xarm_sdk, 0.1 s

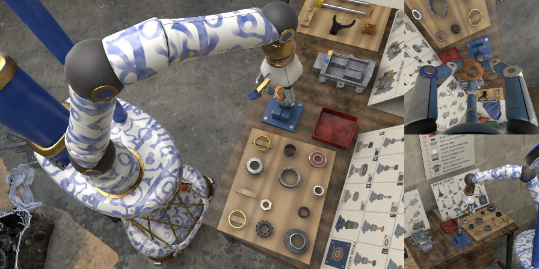R 384 392 235, 12 10 -99, -75 66 -2, 42, tips 0 -29 146, 25 14 146, -25 15 146. Base. Camera 511 -13 919, -32 27 -91, 83 55 -13
arm.set_servo_cartesian([384.0, 392.2, 235.3, -178.9, 9.0, -131.3])
arm.set_gripper_position(253)
arm.move_thumb(0.0, -29.0, 146.2)
arm.move_index(25.3, 14.5, 146.3)
arm.move_middle(-25.2, 14.7, 146.2)
base.move(0.0, 0.0, 0.0)

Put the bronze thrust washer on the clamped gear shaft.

arm.set_servo_cartesian([379.8, 431.0, 233.4, -179.7, 2.3, -128.0])
arm.set_gripper_position(163)
arm.move_thumb(0.0, -16.3, 141.6)
arm.move_index(8.3, 5.1, 138.9)
arm.move_middle(-8.3, 5.3, 139.0)
base.move(0.1, 0.2, 0.0)
